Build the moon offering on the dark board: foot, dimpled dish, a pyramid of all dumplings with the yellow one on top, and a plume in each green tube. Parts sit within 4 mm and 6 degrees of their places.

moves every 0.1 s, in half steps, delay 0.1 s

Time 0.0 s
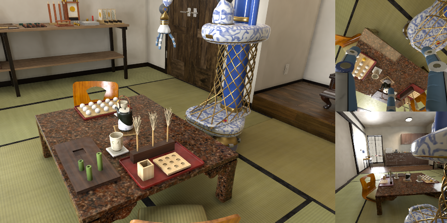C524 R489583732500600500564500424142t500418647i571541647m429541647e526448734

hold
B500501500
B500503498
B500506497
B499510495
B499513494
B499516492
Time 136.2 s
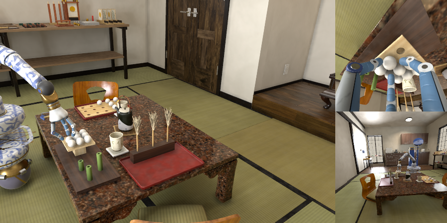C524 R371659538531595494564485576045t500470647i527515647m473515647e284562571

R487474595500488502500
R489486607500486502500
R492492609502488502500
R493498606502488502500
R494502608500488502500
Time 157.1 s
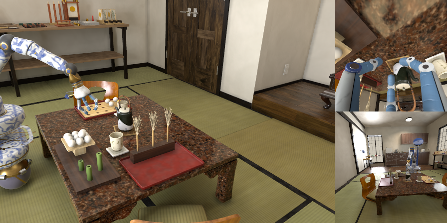C524 R385654602534594501545483588045t500469646i526515646m473516646e290561595

R501518606502486498500
R502520608502484498500
R501522606500482500500
R503524602500482498500
R503526604502480498500
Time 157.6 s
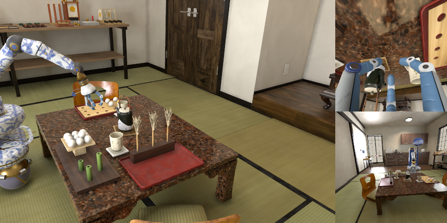C524 R385660631534594507531482593045t500469646i526515646m473516646e295564606

R503526604502478498500
R503526606502476496500
R503524606502476496500
R503524604502476496500
R503522604502478498500
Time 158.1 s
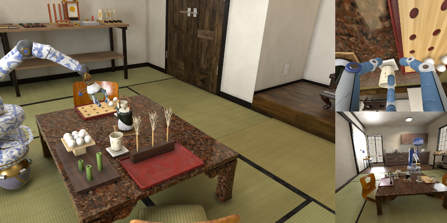C524 R386667660534593515509481598045t500469646i526515646m473516646e301573617

R501518606502482498500
R501516606502484496500
R503518606500484496500
R503518600500488498500
R503516590502492498500
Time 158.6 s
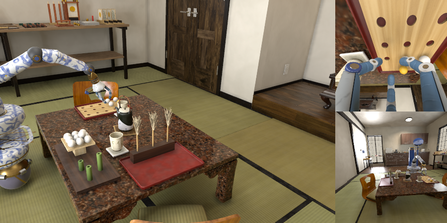C524 R387672689533592520494481598045t500469646i526515646m473516646e305586631

R503512566
R502508540
R501502518
hold
R502500500500498500500
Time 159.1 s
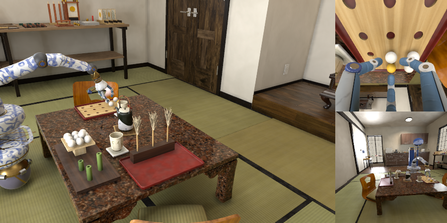C524 R388673699533592521493480598045t500469646i526515646m473516646e305593638

hold
hold
R502510502t500502500i499500500m502499500
R506524504i497498499m504498499
R512538507t500501500i499500500m501499500
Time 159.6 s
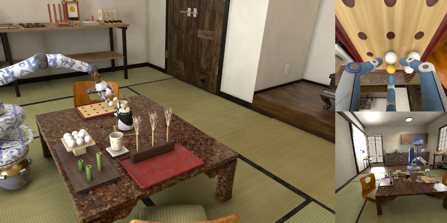C524 R388676699533592521492480598042t500471646i525515646m475515646e306595638

R516544509t500501500i498499500m502499500
R514540509t500503499i496497499m504497499
R508530508t500501500i499500500m501499500
R504516504t500499501i502501501m498501501
hold
